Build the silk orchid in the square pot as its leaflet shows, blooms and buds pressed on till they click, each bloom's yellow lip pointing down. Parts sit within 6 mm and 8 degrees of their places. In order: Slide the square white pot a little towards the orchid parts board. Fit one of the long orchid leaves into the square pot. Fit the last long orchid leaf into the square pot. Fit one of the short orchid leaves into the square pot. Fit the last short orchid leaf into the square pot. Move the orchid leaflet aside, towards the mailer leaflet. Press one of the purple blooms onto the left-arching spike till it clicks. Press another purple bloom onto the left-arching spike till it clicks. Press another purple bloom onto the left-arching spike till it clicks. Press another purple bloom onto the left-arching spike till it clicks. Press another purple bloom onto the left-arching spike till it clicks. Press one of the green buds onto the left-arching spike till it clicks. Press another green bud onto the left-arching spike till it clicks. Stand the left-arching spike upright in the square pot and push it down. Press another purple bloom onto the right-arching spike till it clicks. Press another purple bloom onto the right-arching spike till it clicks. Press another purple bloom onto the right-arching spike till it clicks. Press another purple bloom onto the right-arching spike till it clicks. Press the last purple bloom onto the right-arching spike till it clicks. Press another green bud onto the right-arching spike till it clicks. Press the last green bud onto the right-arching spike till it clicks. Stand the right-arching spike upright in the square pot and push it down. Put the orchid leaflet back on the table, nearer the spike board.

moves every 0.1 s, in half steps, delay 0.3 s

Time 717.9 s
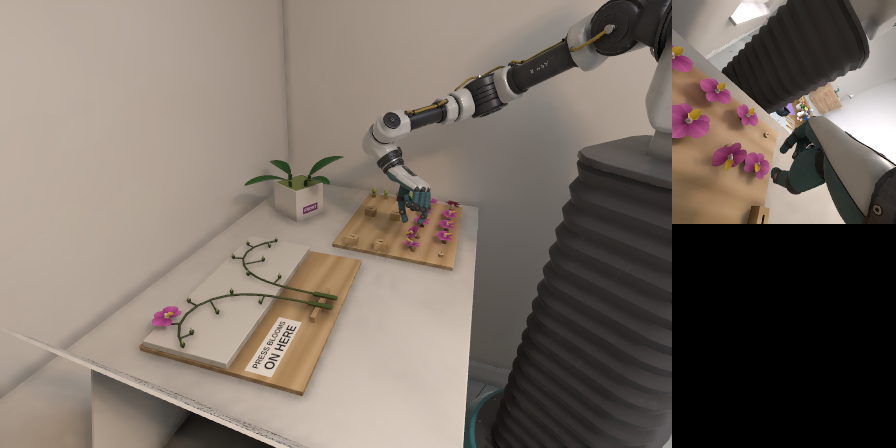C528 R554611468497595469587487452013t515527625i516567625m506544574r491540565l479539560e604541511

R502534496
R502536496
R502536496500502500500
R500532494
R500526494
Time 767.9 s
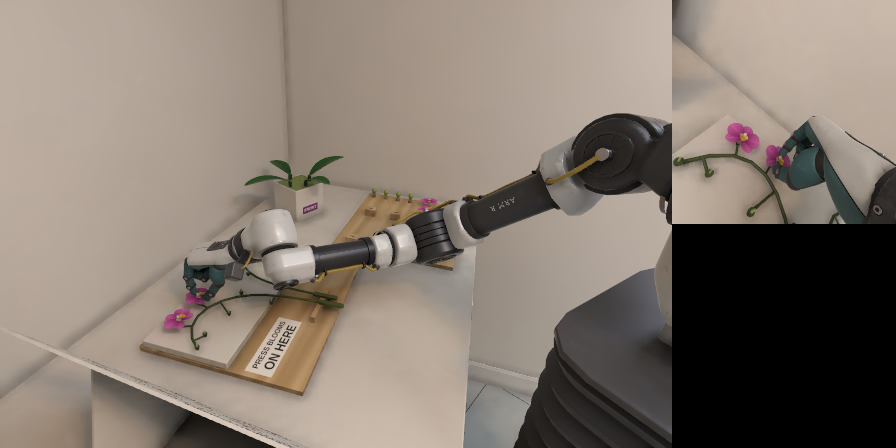C528 R438621400470595509407469522004t515533625i515561626m506543569r490541561l479540555e553592409

Rt500498500i500502500
Rt500496500i499504499
Rt500493500i499506499m500500502r500500501l500500501
R501496499t500493500r500500502l500500502
Rt500497500i500503500m500499503r500499503
Rm500500502r500499503l500500502
Ri500499500m500500502l500500502
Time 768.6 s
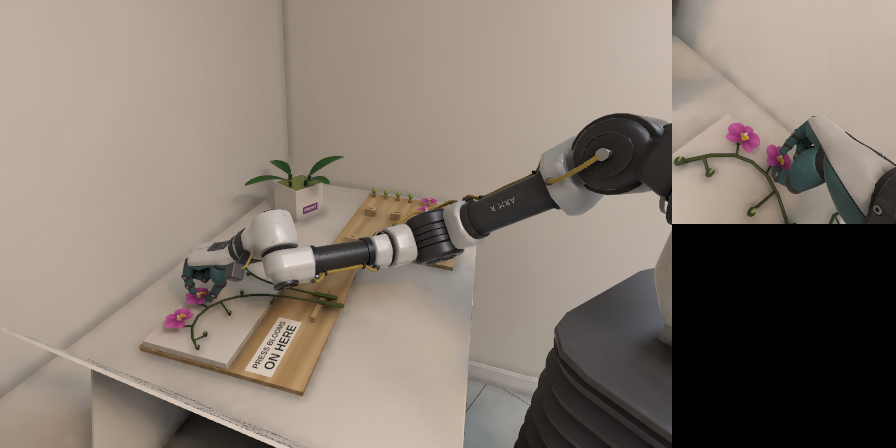C528 R438621400471595509407469522013t515527624i515567626m506543570r491541562l478540556e553592409

Rm500500502r500500502
Rm500500502
Rl501499501
Rm500501501
Rt500501500
R504488499
R509476495
R517460481501492499500
R528452462502484496500
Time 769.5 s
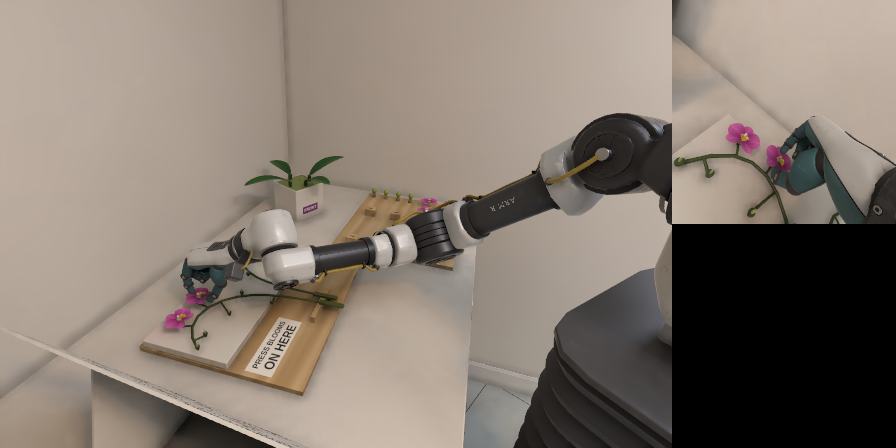C528 R438620400470595509407469522013t515527624i515567626m506543574r491540566l479539559e553592410

R535456441502472493500
R543468426500464492500
R546478418499460490500
R546484418499460490500
R546488418500460489500
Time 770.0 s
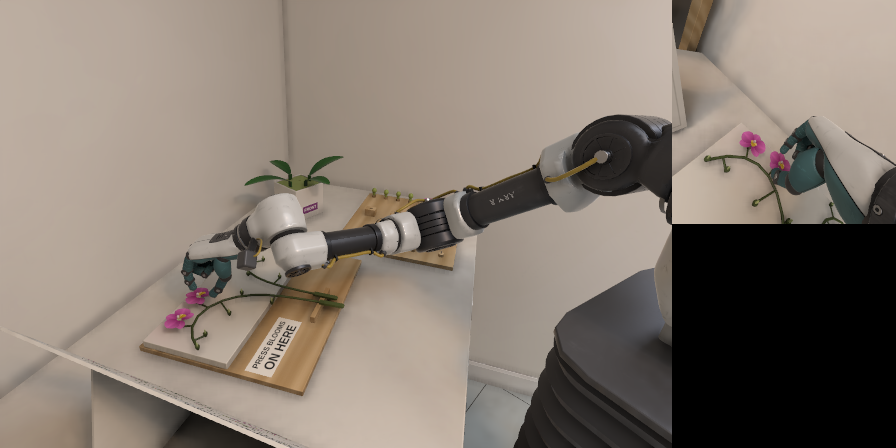C528 R444612389473596505404472506013t515527624i515567626m506544574r491540566l479539559e555587416

R546492418500460489500
R547494416499458490500
R546496418499460490500
R540498426500464492500
R533502436499470493500
